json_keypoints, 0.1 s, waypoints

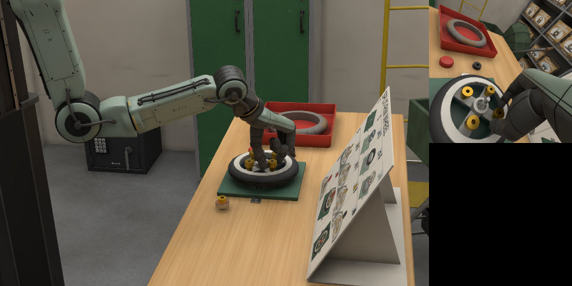R 464 333 72, 1 0 -100, 53 85 0, 14, tips 20 33 149, 20 79 150, 8 54 83, -13 48 76. Camera 1049 -1080 804, -42 81 -41, 89 45 -5
{"arm": {"points": [462.8, 333.9, 192.1, 454.6, 319.2, 72.1, 472.6, 347.8, 72.1], "thumb": [19.8, 33.3, 148.6], "index": [20.4, 78.7, 149.8], "middle": [7.8, 53.7, 83.4], "ring": [-13.3, 48.4, 76.2]}}

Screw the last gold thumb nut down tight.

{"arm": {"points": [453.8, 339.5, 195.0, 445.0, 324.6, 75.0, 463.8, 353.4, 75.0], "thumb": [20.4, 33.5, 148.6], "index": [19.9, 79.5, 149.8], "middle": [8.4, 53.9, 85.8], "ring": [-13.3, 48.9, 78.7]}}
